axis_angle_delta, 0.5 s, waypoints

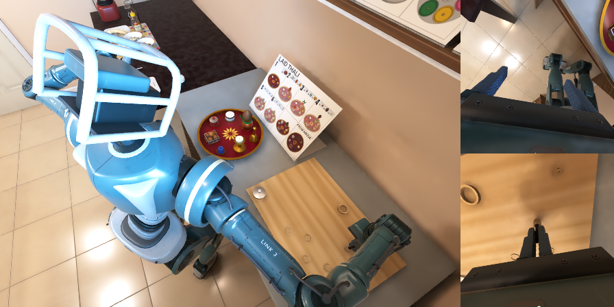R 227 -658 68, 1 0 -100, -53 -85 -1, 7. L 247 329 238, 0 0 -100, 0 -100 0, 110. Base. Camera -119 -392 848, 48 31 -82, 52 -85 -1

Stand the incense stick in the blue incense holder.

right position: 0.4 2.4 4.0; rotation: 0.04 0.43 -0.90 0.7; gripper: 0.0
left rotation: 0.45 -0.89 -0.02 0.2
base: 0.0 0.0 0.0
